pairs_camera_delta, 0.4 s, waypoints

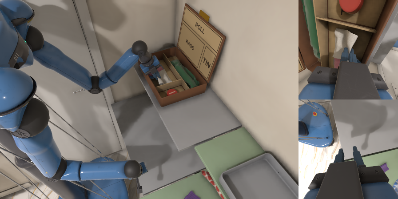R -49 386 1092, 11 38 92, 91 -42 6, 31. L 45 -129 1137, 40 49 77, -84 53 10, 6. Base. Camera 1196, -5 -65 -75

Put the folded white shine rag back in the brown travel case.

R: rotation rx=+0.2 ry=+0.4 rz=-0.5 | L: position x=-2 y=+4 z=+4 rotation rx=+0.0 ry=-0.9 rz=+0.3 grip=-1 | base forward=+0 left=+0 turn_left=+0.0
